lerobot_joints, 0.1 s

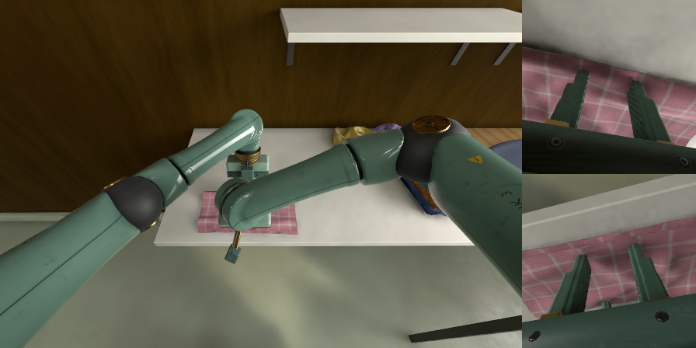R joints 97 3 -113 100 85 -87 132, 459 36 780, 34 0 -94, 0 100 0, 39. L joints 74 -1 -61 50 102 -126 -93, 561 36 778, -21 0 -98, 0 -100 0, 40. Torso joints 247. Base. Head 0 48. Camera 184 0 1280, 67 0 -74, 0 -100 0
{"right_j1.pos": 96.6, "right_j2.pos": 3.1, "right_j3.pos": -112.6, "right_j4.pos": 99.7, "right_j5.pos": 85.4, "right_j6.pos": -86.5, "right_j7.pos": 131.5, "right_grip.pos": 36, "left_j1.pos": 73.8, "left_j2.pos": -0.6, "left_j3.pos": -60.6, "left_j4.pos": 49.7, "left_j5.pos": 102.4, "left_j6.pos": -125.5, "left_j7.pos": -92.8, "left_grip.pos": 36, "t1.pos": 247.4, "forward.pos": 0.0, "left.pos": 0.0, "turn_left.pos": 0.0, "pan.pos": 0.1, "tilt.pos": 47.9}

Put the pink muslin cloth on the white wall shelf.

{"right_j1.pos": 96.4, "right_j2.pos": 3.1, "right_j3.pos": -112.7, "right_j4.pos": 99.5, "right_j5.pos": 85.2, "right_j6.pos": -86.4, "right_j7.pos": 131.4, "right_grip.pos": 36, "left_j1.pos": 73.6, "left_j2.pos": -0.6, "left_j3.pos": -60.6, "left_j4.pos": 49.6, "left_j5.pos": 101.9, "left_j6.pos": -125.1, "left_j7.pos": -93.2, "left_grip.pos": 36, "t1.pos": 247.4, "forward.pos": 0.0, "left.pos": 0.0, "turn_left.pos": 0.0, "pan.pos": 0.1, "tilt.pos": 47.9}
